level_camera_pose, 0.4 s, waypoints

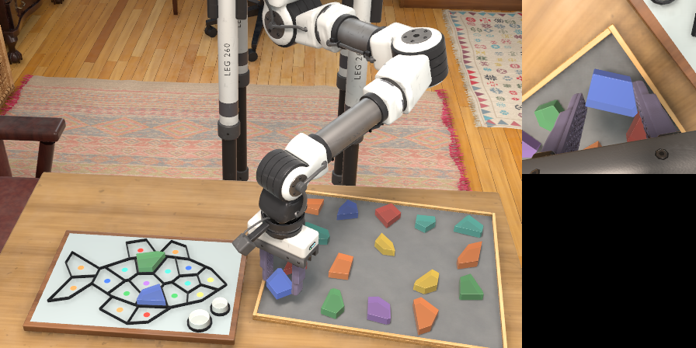R 37 890 892, 1 100 0, -82 1 57, 49. Base. Camera 946, 0 60 80, 100 0 0
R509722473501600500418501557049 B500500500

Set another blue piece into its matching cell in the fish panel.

R471717477500600500408500539041
